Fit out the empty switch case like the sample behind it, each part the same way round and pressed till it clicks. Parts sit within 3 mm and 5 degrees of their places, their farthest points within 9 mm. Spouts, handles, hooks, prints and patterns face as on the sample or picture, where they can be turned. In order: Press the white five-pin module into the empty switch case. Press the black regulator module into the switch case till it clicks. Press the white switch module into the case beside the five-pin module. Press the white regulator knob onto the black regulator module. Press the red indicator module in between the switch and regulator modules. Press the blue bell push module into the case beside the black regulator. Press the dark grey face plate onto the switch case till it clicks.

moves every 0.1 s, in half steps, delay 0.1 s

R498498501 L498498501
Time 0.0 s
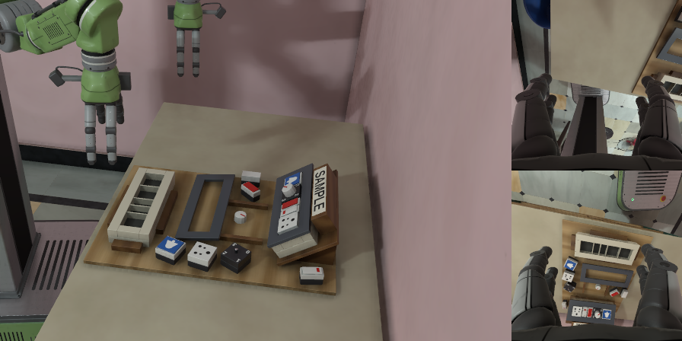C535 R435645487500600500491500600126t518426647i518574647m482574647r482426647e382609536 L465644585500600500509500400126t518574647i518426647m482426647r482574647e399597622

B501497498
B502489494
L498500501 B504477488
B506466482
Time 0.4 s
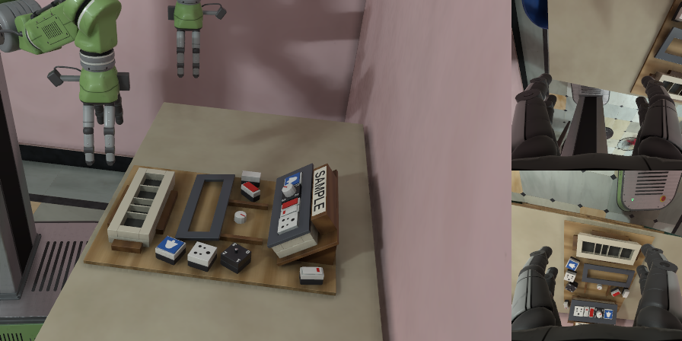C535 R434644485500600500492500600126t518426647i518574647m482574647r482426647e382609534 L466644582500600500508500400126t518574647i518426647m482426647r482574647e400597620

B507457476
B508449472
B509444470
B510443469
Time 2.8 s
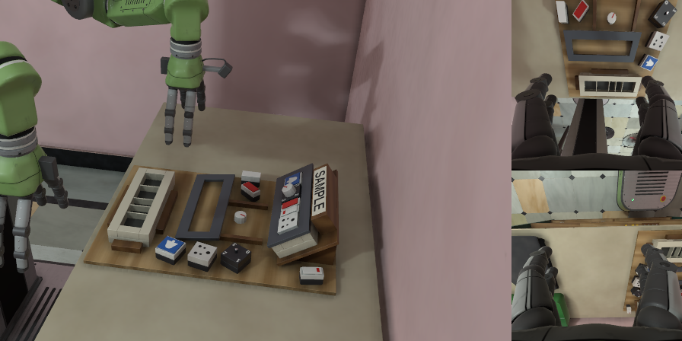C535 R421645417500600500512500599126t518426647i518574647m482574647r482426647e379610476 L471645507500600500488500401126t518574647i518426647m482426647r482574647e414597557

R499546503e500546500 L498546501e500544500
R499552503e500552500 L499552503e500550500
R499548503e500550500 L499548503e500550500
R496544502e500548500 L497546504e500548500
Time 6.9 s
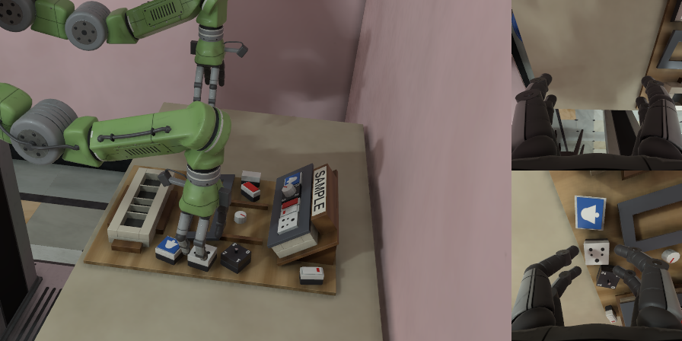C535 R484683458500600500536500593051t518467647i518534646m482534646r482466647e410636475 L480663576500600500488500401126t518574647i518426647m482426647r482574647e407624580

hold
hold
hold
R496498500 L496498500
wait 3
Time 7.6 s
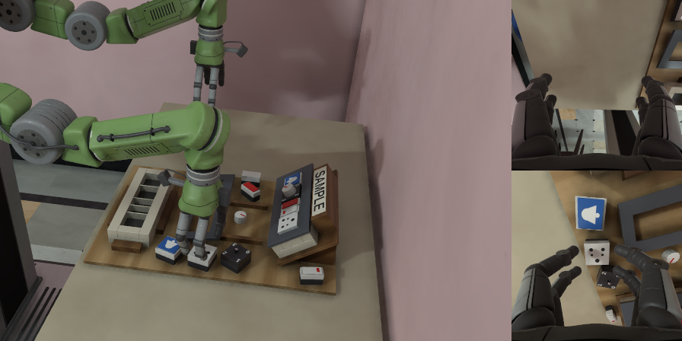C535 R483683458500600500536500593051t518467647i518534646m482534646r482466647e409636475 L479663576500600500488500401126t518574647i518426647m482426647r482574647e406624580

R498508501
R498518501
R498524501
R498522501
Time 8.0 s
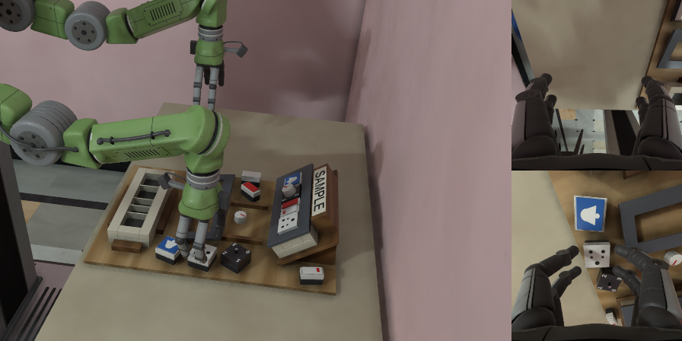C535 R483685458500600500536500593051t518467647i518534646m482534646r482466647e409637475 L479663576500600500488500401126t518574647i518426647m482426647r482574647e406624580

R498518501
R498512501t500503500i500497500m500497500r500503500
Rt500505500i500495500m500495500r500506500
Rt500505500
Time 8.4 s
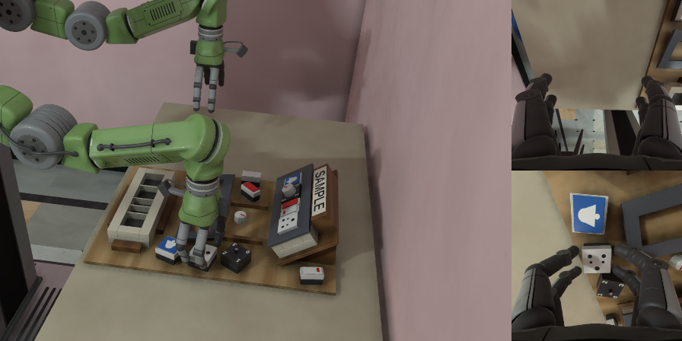C535 R483689458500600500536500593049t518468647i518533647m482533647r482468647e409639475 L479663576500600500488500401126t518574647i518426647m482426647r482574647e406624580

Rt500505500i500495500m500495500r500506500
Rt500501500i500498500m500498500r500502499
Rt500517494i500475492m500476492r500525491
Rt500532486i500455478m500456478r500545477
Rt500537481i500450470m500449470r500551469
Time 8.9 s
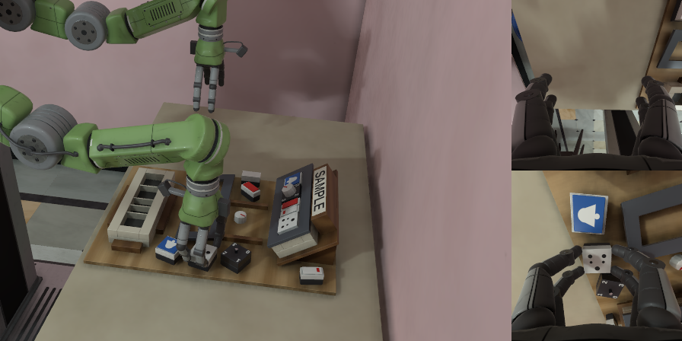C535 R483689458500600500536500593040t518473646i518528646m482528646r482473646e409639475 L479663576500600500488500401126t518574647i518426647m482426647r482574647e406624580

R497496499t500534484i500453474m500453474r500547473
R497484499t500531486i500456477m500456478r500544477
R496466502500498500500t500529487i500458479m500458479r500542478
R486448508500496500500t500528488i500459480m500459481r500540480
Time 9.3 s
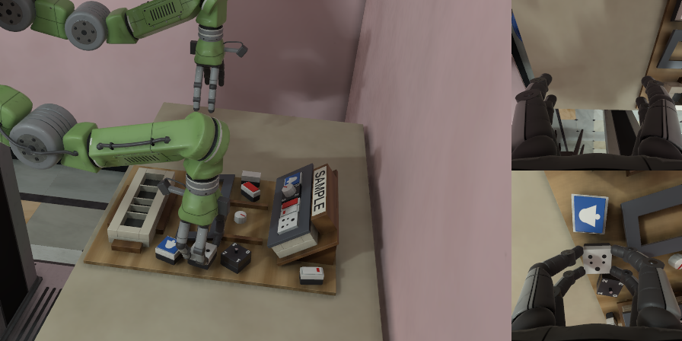C535 R483687458500600500536500593037t518474646i518528646m482528646r482474646e409639475 L479663576500600500488500401126t518574647i518426647m482426647r482574647e406624580

R468438517500494500500t500527489i500460481m500460482r500539481
R440454533498490501500
R417476548498486501500
R401494557501482502500i500461482m500461482r500538482
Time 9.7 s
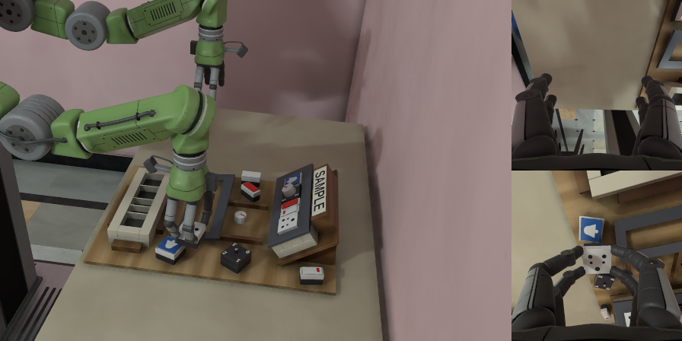C535 R475677463500600499530500595038t518474646i518528646m482528646r482474646e404635477 L479663576500600500488500401126t518574647i518426647m482426647r482574647e406624580

R399498558501480502500t500526489
R400504555501480502500
R405506552501482502500
R426510541501488502500
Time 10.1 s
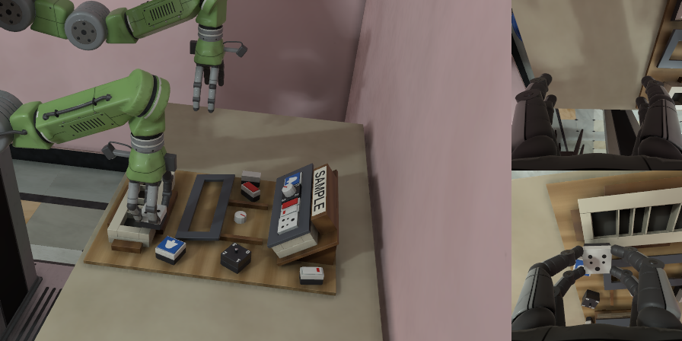C535 R455677474501600499517500599038t518474646i518528646m482528646r482474646e383637482 L479663576500600500488500401126t518574647i518426647m482426647r482574647e406624580

R451510527499492503500
R475508514
R491504505501498502500
hold
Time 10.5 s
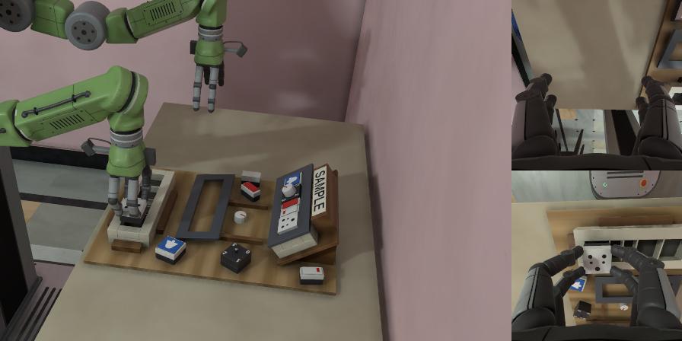C535 R446679479500600499512501599038t518474646i518528646m482528646r482474646e372638484 L479663576500600500488500401126t518574647i518426647m482426647r482574647e407624580

hold
hold
hold
hold
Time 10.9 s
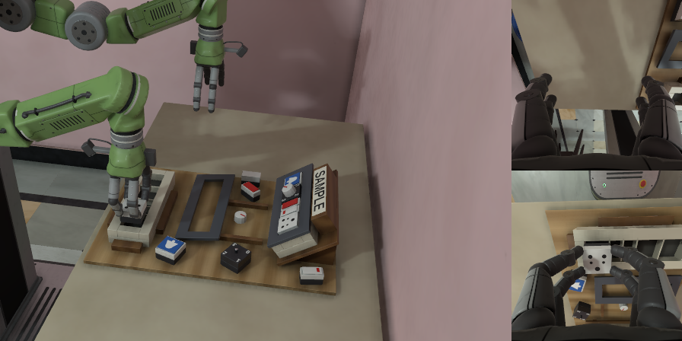C535 R446679479500600500512500599038t518474646i518528646m482528646r482474646e372638484 L479663576500600500488500401126t518574647i518426647m482426647r482574647e406624580

hold
hold
hold
R498500501
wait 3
R499504498
R499508498e498500501
R498514501500502500500e498500501
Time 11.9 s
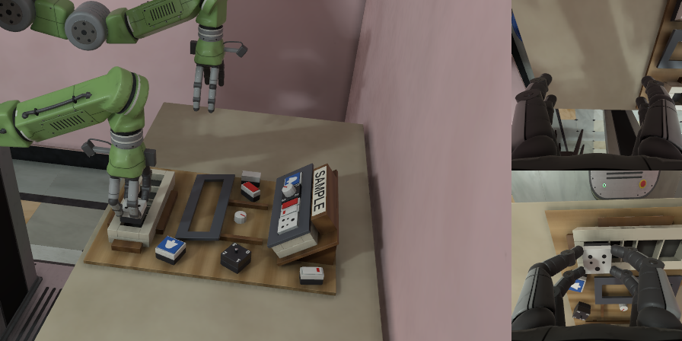C535 R446679479500600500512500599038t518474646i518528646m482528646r482474646e372638484 L479663576500600500488500401126t518574647i518426647m482426647r482574647e406624580

R498516501
hold
R497504499
hold
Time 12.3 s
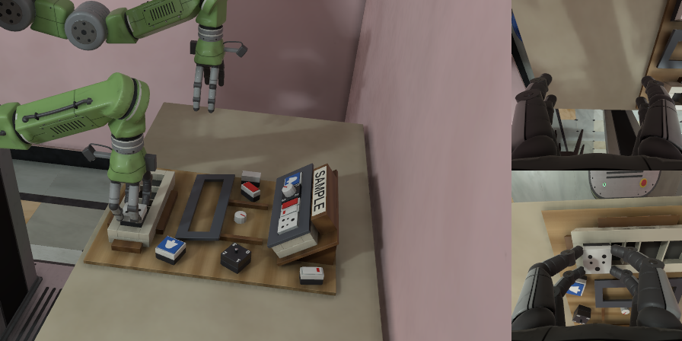C535 R446682479500600500513500599038t518474646i518528646m482528646r482474646e372638484 L479663576500600500488500401126t518574647i518426647m482426647r482574647e406624580

hold
R497508499t500537481i500448467m500448468r500551468
R497512499t500542475i500443458m500443459r500556459
R497514499t500543475i500442458m500442459r500557459
R498516501
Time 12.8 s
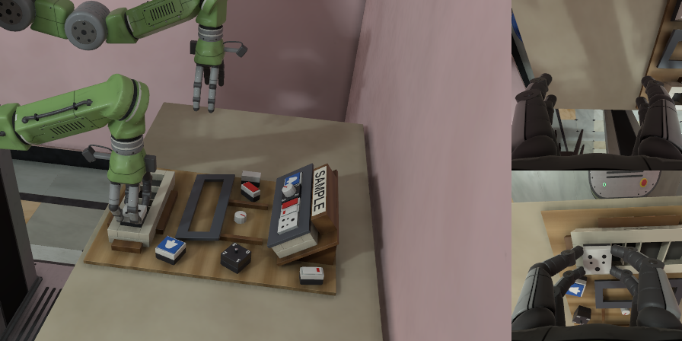C535 R446682479500600500513500599037t518475645i518527645m482527645r482474646e372639484 L479663576500600500488500401126t518574647i518426647m482426647r482574647e407624580

R498516501t500542475
R496516500
R496520500
R496524500
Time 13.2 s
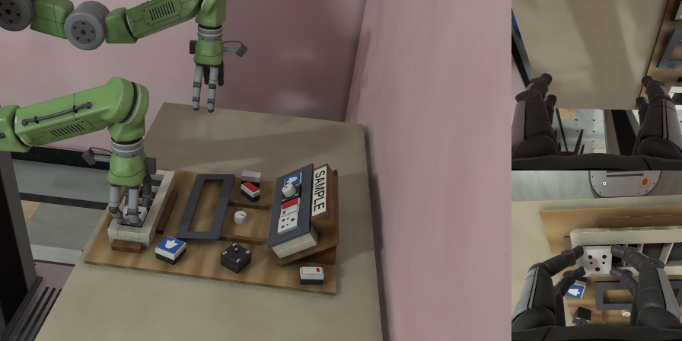C535 R446684479501600499513501599037t519475645i518527645m482527645r482475645e372640484 L479663576500600500488500401126t518574647i518426647m482426647r482574647e407624580

R496528500t500543474r500557457
R494532501i500442458m500442458
R493530499
hold
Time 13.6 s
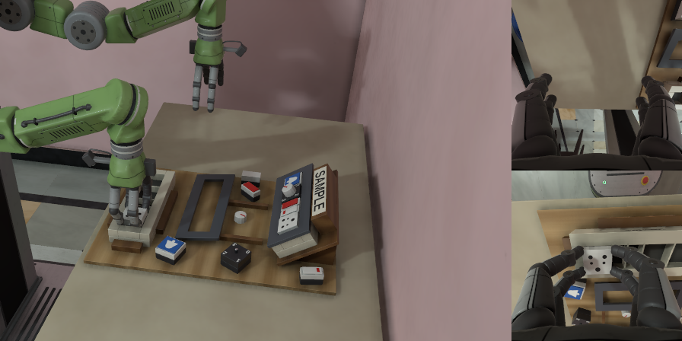C535 R446685479501600499513501599037t519475645i518527645m482527645r482475645e371641484 L479663576500600500488500401126t518574647i518426647m482426647r482574647e406624580

hold
R494518501t500535483i500451473m500451473r500548472
R496512500t500513496i500481495m500481495r500519494
R496508500t500499500i500500501m500500501r500500501
R497500499t500499500i500501500m500501500r500499500
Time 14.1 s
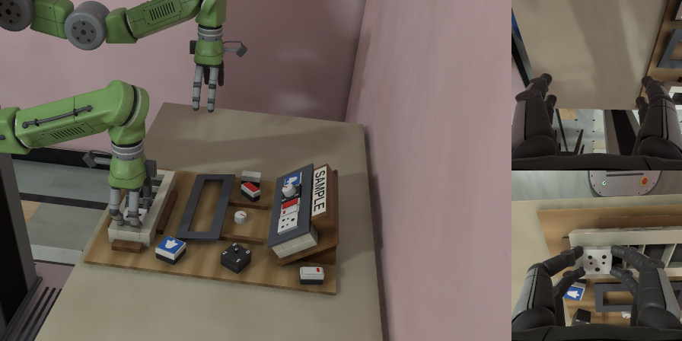C535 R446685479501600500513500599038t519474645i518528645m482528645r482474645e372641484 L479663576500600500488500401126t518574647i518426647m482426647r482574647e407624580

R501486497498498501500t500499500i500501500m500501500
R511468494498494501500t500499500i500501500m500501500r500499500
R540442485495480503500t500498500i500501500m500502500r500499500
R569426476491468505500t500497500i500502500r500496500
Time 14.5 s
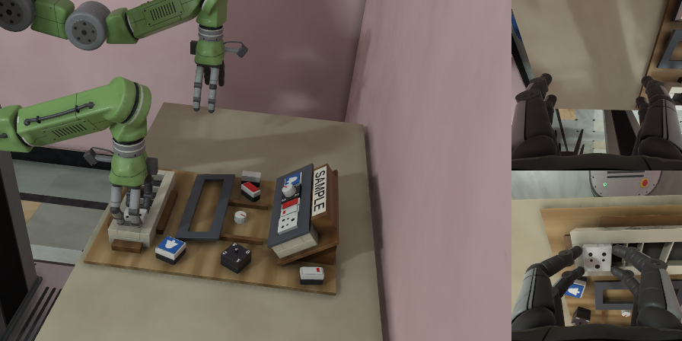C535 R447682478500600499511501599042t519472645i518530646m482530646r482472646e373639484 L479663576500600500488500401126t518574647i518426647m482426647r482574647e407624580

R598436467489454506500t500497501i500503501m500502501r500495501
R617460459487446505500t500497502m500502501
R624482455484442504500
R625492454483442502500t500498500i500501500m500501500
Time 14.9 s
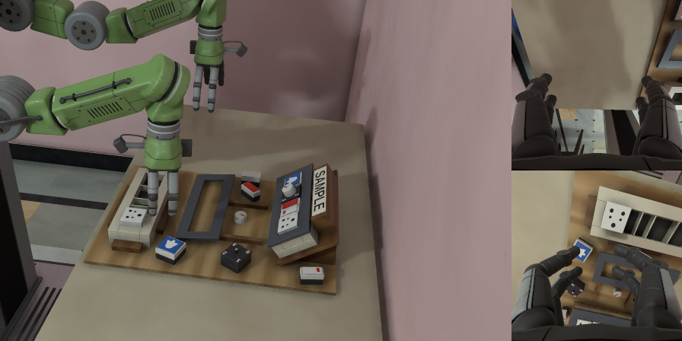C535 R466670472497600492481507598049t519468646i518533646m482533646r482468646e394628482 L479663576500600500488500401126t518574647i518426647m482426647r482574647e406624580

R624498455481442499500t500499500r500499500
R624500455482442496500
R624500455483440494500
R624500455484440493500
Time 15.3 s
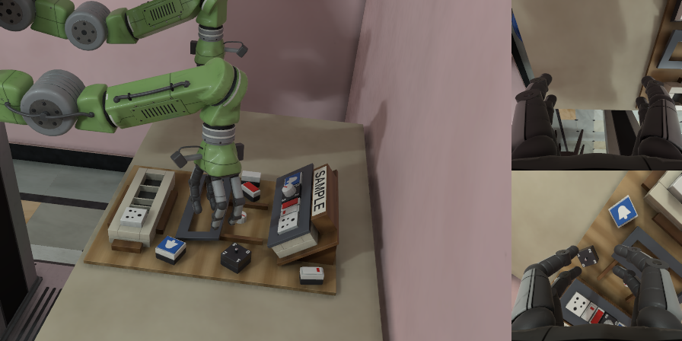C535 R492670462500598479443517580051t519466647i518534646m482533646r482467647e416623481 L479663576500600500488500401126t518574647i518426647m482426647r482574647e406624580

R624500455484440491500
R624502455484440488500
R623504453486442487500
R621508454488442486500
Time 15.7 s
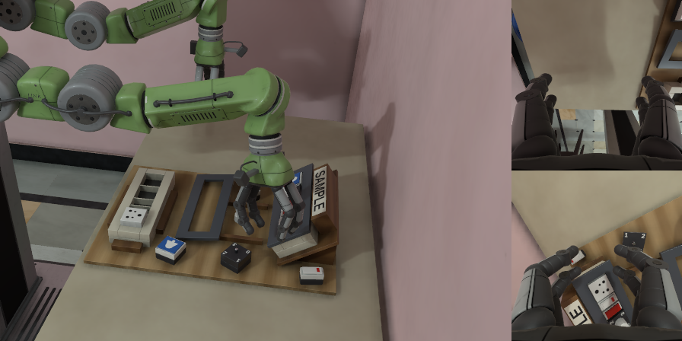C535 R519669453514595472416527548051t519466647i518534646m482533646r482466647e433618478 L479663576500600500488500401126t518574647i518426647m482426647r482574647e406624580

R608520459490448485500
R586534466492458486500
R553534480494474489500
R523526492498488492500
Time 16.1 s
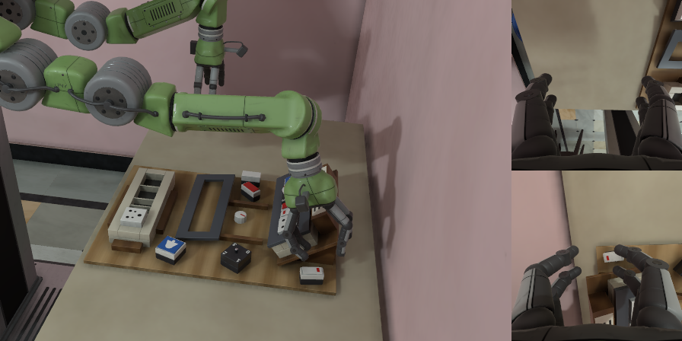C535 R542673445530591473407535513051t519466647i518534646m482534646r482466647e446612473 L479663576500600500488500401126t518574647i518426647m482426647r482574647e406624580

R504518500500494496500
hold
hold
hold
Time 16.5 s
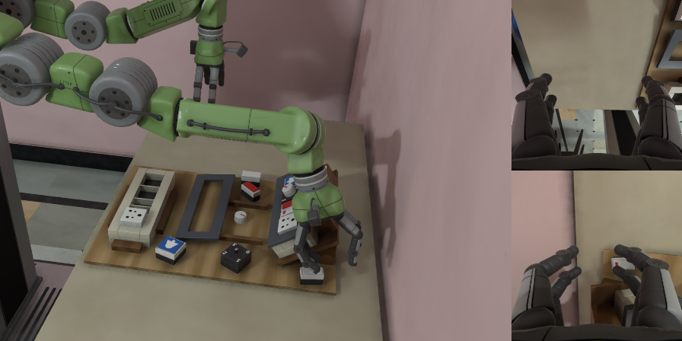C535 R545677444535590474407537507051t519466647i518534646m482534646r482466647e447612472 L479663576500600500488500401126t518574647i518426647m482426647r482574647e406624580

hold
hold
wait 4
R497496499
hold
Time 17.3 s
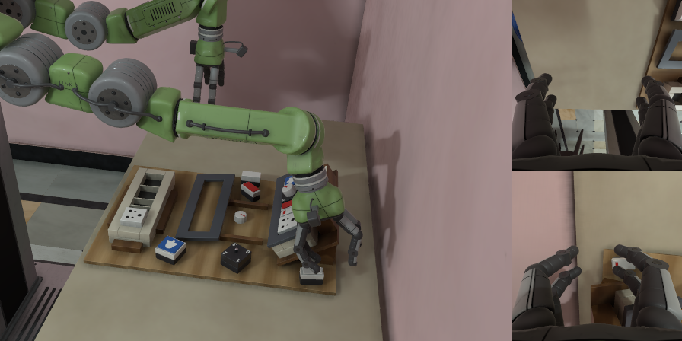C535 R545677444535590474408538507051t519466647i518534646m482534646r482466647e447612472 L479663576500600500488500401126t518574647i518426647m482426647r482574647e406624580

hold
R496498500
hold
R496500500
R496506502500498500500
R496516502499496498500
R496518502499496498500
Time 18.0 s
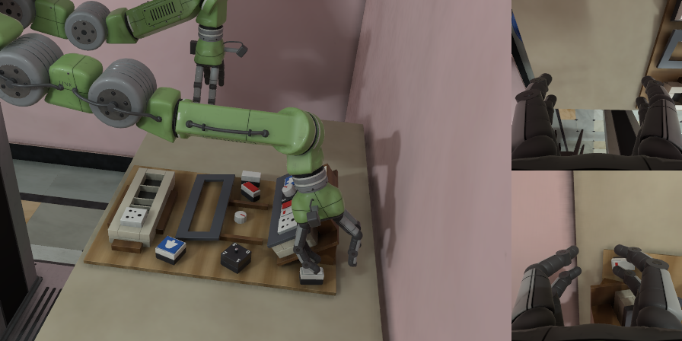C535 R545678444535590474408538506051t519466647i518534646m482534646r482466647e447612472 L479663576500600500488500401126t518574647i518426647m482426647r482574647e406624580

R496518502
R498512501
R496510502
R496506500
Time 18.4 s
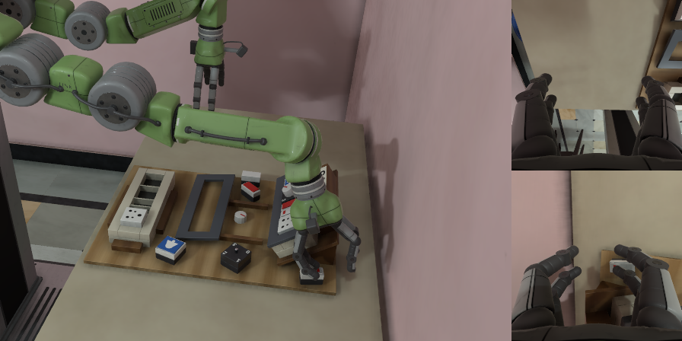C535 R545682444536590475408538504051t519466647i518534646m482534646r482466647e447614472 L479663576500600500488500401126t518574647i518426647m482426647r482574647e406624580

R496506500
R492504502
R488502502
R480502504m500502501
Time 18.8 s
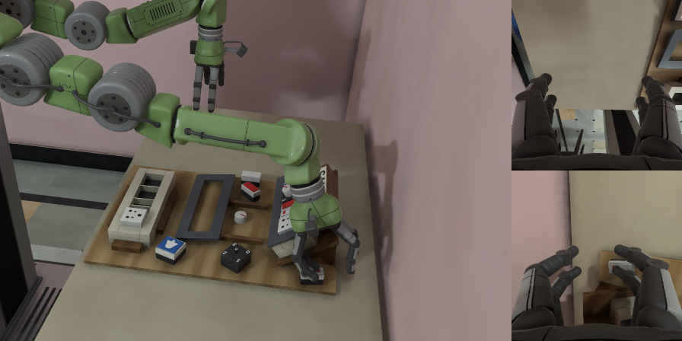C535 R545683444536590475408538505051t519466647i518534646m482532646r482466647e446614472 L479663576500600500488500401126t518574647i518426647m482426647r482574647e406624580

R471500505m500504501
R464500506
R464500506m500505501
R464500506m500506501
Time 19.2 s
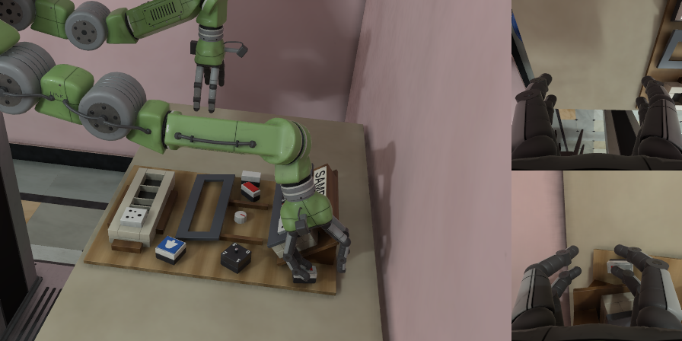C535 R540683445536590475408538505051t519466647i518534646m482531646r482466647e441620473 L479663576500600500488500401126t518574647i518426647m482426647r482574647e406624580

R464502506
R465502508m500506501
R467502507m500506501
R464502506m500507501
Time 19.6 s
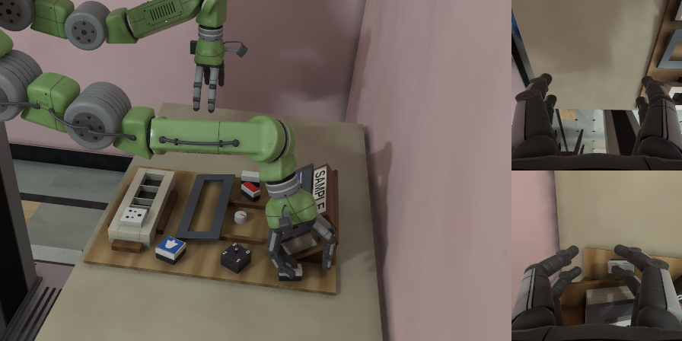C535 R533683446536590475408539505051t519466647i518534646m482532646r482466647e434626474 L479663576500600500488500401126t518574647i518426647m482426647r482574647e406624580

R464502506
R464502506m500507501
R465502508
R467504507m500507501
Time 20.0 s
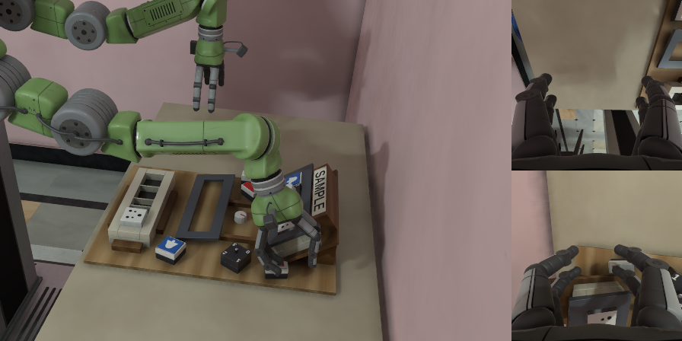C535 R527682447536590475408539505051t519466647i518534646m482533646r482466647e428630475 L479663576500600500488500401126t518574647i518426647m482426647r482574647e406624580

R469504506
R474504503m500507501
R483504502
R489502501
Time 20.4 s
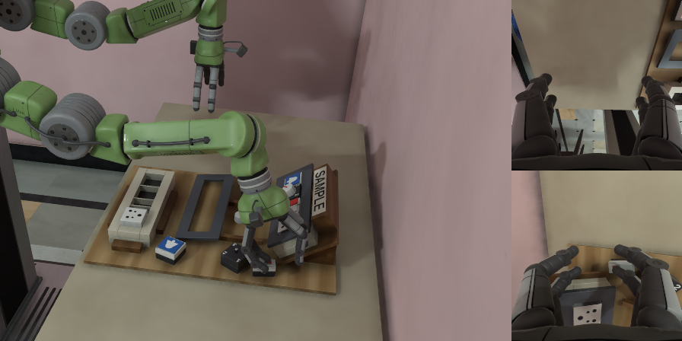C535 R521682448536590475408539505051t519466647i518534646m482533646r482466647e422633476 L479663576500600500488500401126t518574647i518426647m482426647r482574647e406624580

Rm500507501
R497494499
R498488501m500507501
R498488501m500506501
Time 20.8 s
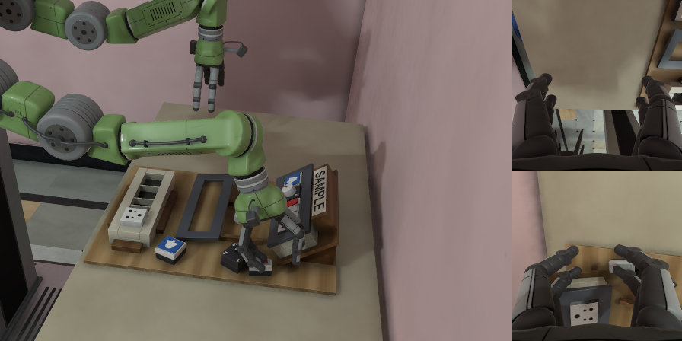C535 R520682448536590475408538505051t519466647i518534646m482535647r482466647e421633476 L479663576500600500488500401126t518574647i518426647m482426647r482574647e406624580

Rm500499500
Rm500495499
Rm500494499
R498498501500502500500
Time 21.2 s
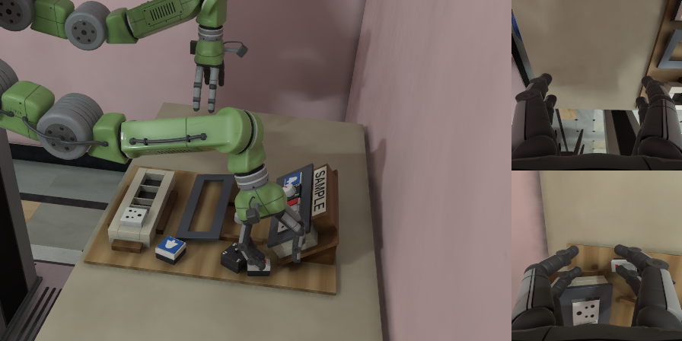C535 R520681448536590475408538505051t519466647i518534646m482538647r482466647e421633476 L479663576500600500488500401126t518574647i518426647m482426647r482574647e406624580

R495492503501514502500
R489486506503530505500
R481486511509558509500
R474492514516584512500
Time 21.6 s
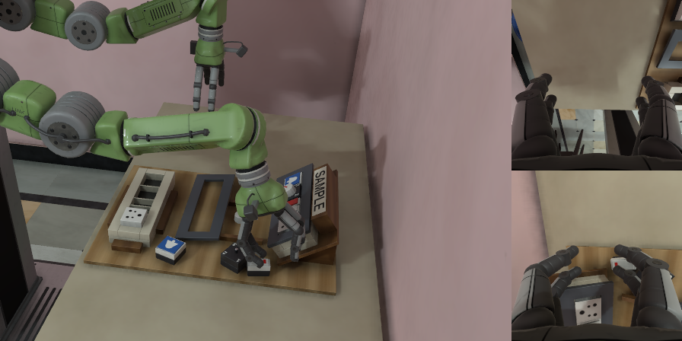C535 R519679449532591472408537514051t519466647i518534646m482534647r482466647e423631477 L479663576500600500488500401126t518574647i518426647m482426647r482574647e406624580

R471494518519600510500
R468496517523606508500
R464498518523608504500
R463498516523608501500e525478484
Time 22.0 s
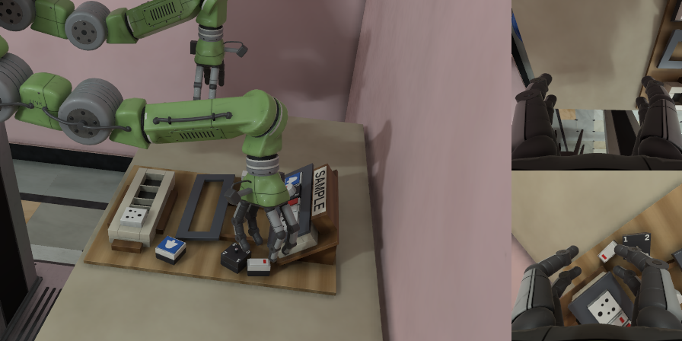C535 R513679452506596472436525572051t519466647i518534646m482534647r482466647e432625477 L479663576500600500488500401126t518574647i518426647m482426647r482574647e406624580

R463498516522606495500e506494483
R463498516522606490500e488510482
R463504516520602487500
R465512515516596487500
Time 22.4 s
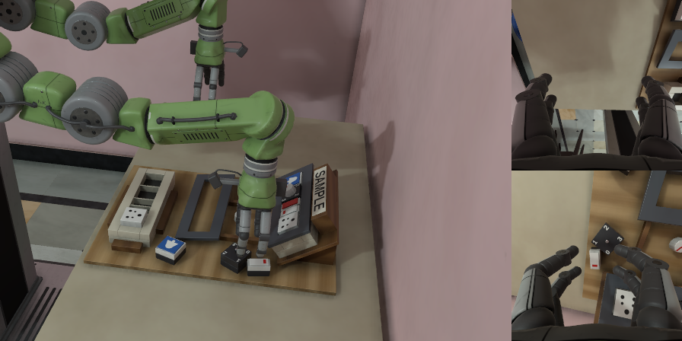C535 R505679456494599489505512599051t519466647i518534646m482534647r482466647e433624475 L479663576500600500488500401126t518574647i518426647m482426647r482574647e406624580

R472516511509574488500
R482516508507548492500
R491510505503522496500
R496504502502508499500
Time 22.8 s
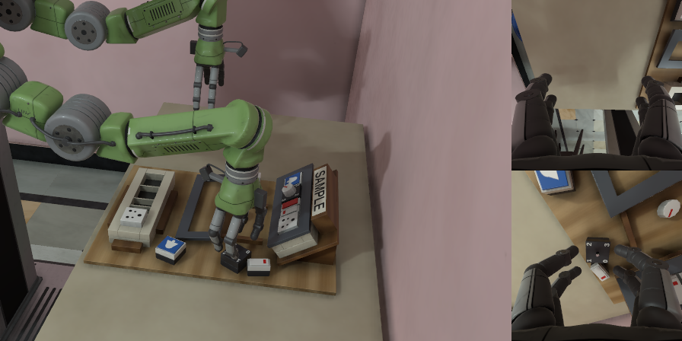C535 R500682458500600499557501582051t519466647i518534646m482534647r482466647e425632473 L479663576500600500488500401126t518574647i518426647m482426647r482574647e406624580

hold
R497498499
hold
hold
hold
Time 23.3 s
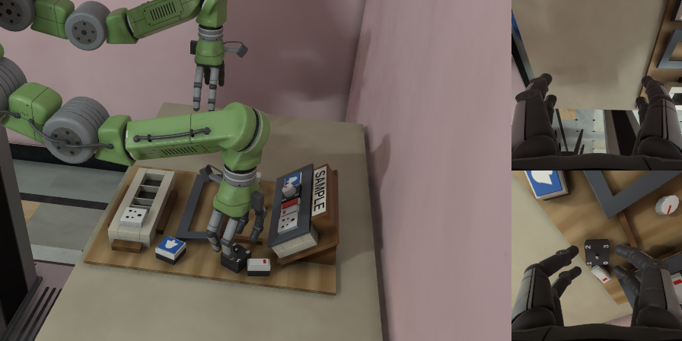C535 R500682458500600500560500580051t519466647i518534646m482534647r482466647e425633473 L479663576500600500488500401126t518574647i518426647m482426647r482574647e406624580

R500510500
R500520500
R500524500
R500522500
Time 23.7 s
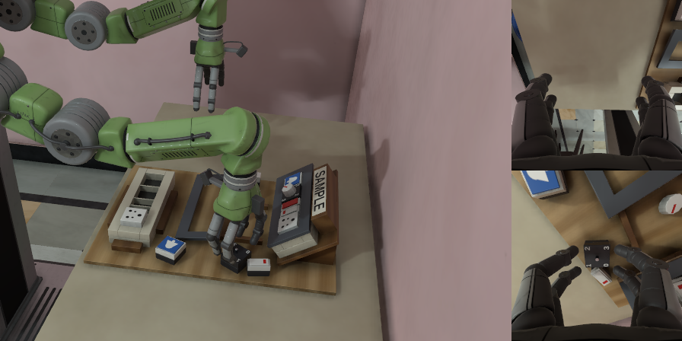C535 R500685458500600500559500580051t519466647i518534646m482534647r482466647e425634473 L479663576500600500488500401126t518574647i518426647m482426647r482574647e406624580

R500518500
R497514499500498500500t500503500i500497500m500497500r500503500
Rt500505500i500495500m500495500r500505500
Rt500505500m500495500r500505500
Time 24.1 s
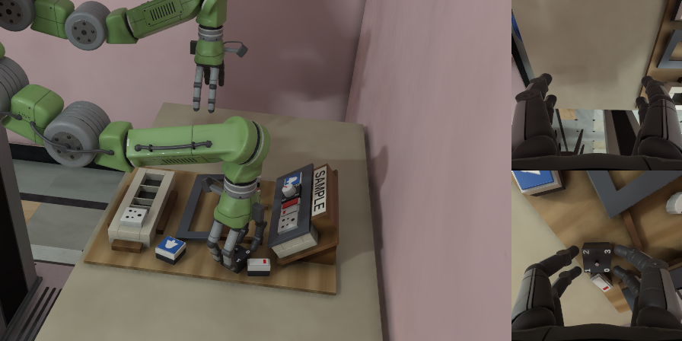C535 R500689458500600500559500581049t519468647i518533647m482533647r482468647e425635473 L479663576500600500488500401126t518574647i518426647m482426647r482574647e406624580

R498498501t500505500i500495500m500495500r500505500
Rt500501500i500499500m500499500r500501500
Rt500517495i500476493m500476493r500523493
Rt500531486i500457479m500457479r500543479
Rt500537481i500450471m500450471r500550471
R496496502500498500500t500532485i500455476m500455476r500544476
